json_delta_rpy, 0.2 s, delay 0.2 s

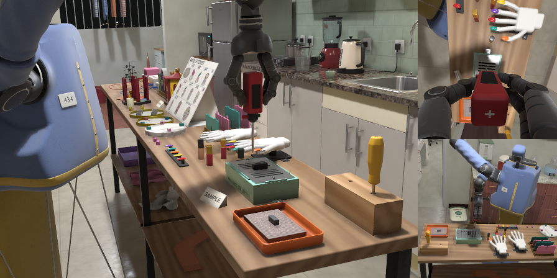R 722 -60 1092, 1 1 -100, 82 58 1, 35, tips 0 -29 175, 15 29 178, -15 29 178. Base. Camera 950 -1260 1300, -27 93 -25, 96 27 -4

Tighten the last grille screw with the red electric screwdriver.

{"arm": {"position": {"x": -4.2, "y": 5.9, "z": -4.2}, "grip": 0.13}}
